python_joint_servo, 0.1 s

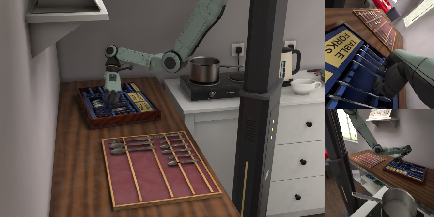R joints 1 25 70 34 -108 -126, 575 96 56, 16 8 -98, -62 79 -4, 3, tips 22 40 129, 24 72 130, 8 52 89, -14 49 79. Torso joints 820. Base. Camera -509 1581 813, 44 -81 -39, -88 -48 0
arm.servo_j([0.012, 0.434, 1.216, 0.593, -1.886, -2.191])
arm.gripper.move(0.003)
arm.move_thumb(0.022, 0.040, 0.129)
arm.move_index(0.024, 0.072, 0.130)
arm.move_middle(0.008, 0.052, 0.089)
arm.move_ring(-0.014, 0.049, 0.079)
torso.move(0.820)
base.move(0.000, 0.000, 0.000)

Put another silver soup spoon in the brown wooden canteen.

arm.servo_j([-0.002, 0.409, 1.308, 0.609, -1.934, -2.139])
arm.move_index(0.024, 0.073, 0.130)
base.move(0.000, 0.000, 0.001)
